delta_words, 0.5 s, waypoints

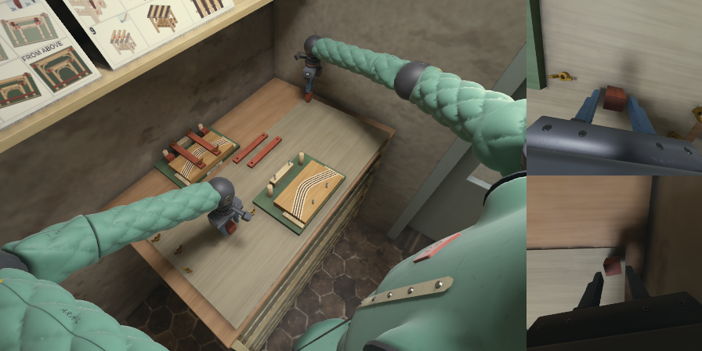R 188 822 1153, 0 100 0, 48 0 88, 40. L -161 857 432, 0 100 -1, -67 -1 -75, 50. Base. Camera 914, -4 80 60, 100 5 0

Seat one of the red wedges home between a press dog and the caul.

R right 0 L right 0 tipaway 0 close 40 B500500500
